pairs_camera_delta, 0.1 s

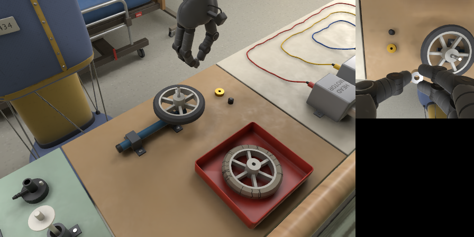R 53 -172 753, 3 66 75, -79 48 -38, 9, tips 0 -16 176, 15 15 177, -15 15 177. Camera 1384, -2 -66 -75

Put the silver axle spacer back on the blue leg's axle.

position x=-30 y=+32 z=-35 rotation rx=-0.1 ry=-0.3 rz=+0.3 grip=-9 thumb thumb_x=+0 thumb_y=+6 thumb_z=-2 index index_x=+0 index_y=-5 index_z=-2 middle middle_x=+0 middle_y=-6 middle_z=-2
